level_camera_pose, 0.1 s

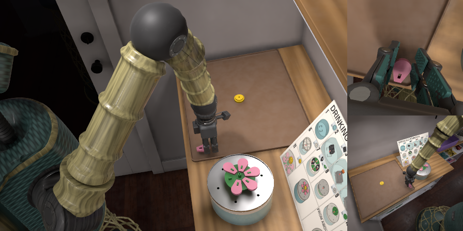R -46 1098 827, -1 100 1, 8 1 -100, 31. Base. Camera 1142, -12 74 66, 99 16 0
R488774457499600501508501400031 B500500500

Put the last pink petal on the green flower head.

R488762457499600501508501400000
